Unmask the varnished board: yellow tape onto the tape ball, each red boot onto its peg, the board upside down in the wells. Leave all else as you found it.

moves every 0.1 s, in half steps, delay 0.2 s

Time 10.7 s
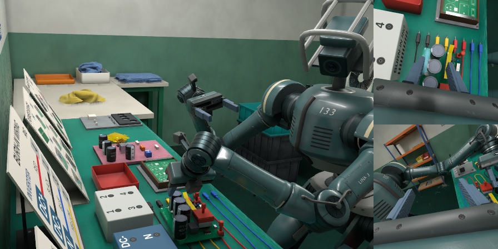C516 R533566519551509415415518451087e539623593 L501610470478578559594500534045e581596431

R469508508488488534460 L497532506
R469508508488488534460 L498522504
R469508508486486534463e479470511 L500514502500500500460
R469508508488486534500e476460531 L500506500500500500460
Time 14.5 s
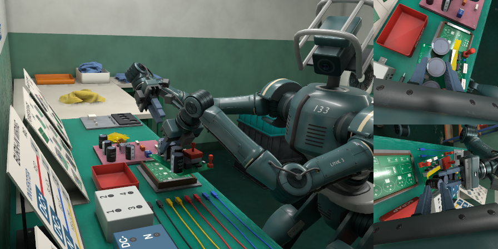C516 R484577537547557432532418453018e517583604 L490594510464578552582500557034e567590453

B500477497
R500500500 B500475497
B500473497
B500471497
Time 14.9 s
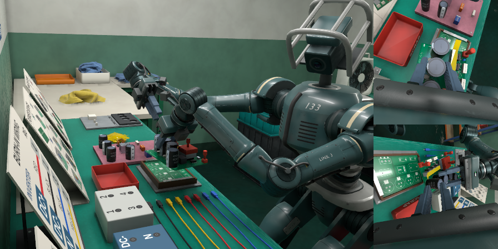C516 R481577546546557432532418453018e514583614 L487594519464578552583500556034e563590461

B499470496
B499468496
B500467496
B500465496
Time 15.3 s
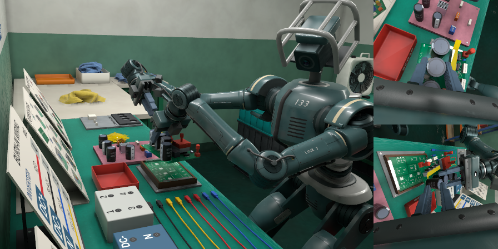C516 R476577559546557431531418453018e510583626 L482594532465578552583500555034e557590474

B500464495
B500463495
B500463496
B500462496
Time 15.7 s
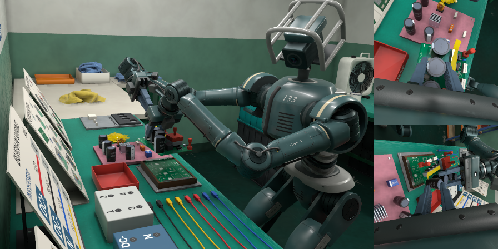C516 R471577575545557431531418452018e506583641 L476594548466578553584500554034e551590488

B499461495
B499460495
B500460495
B500460495
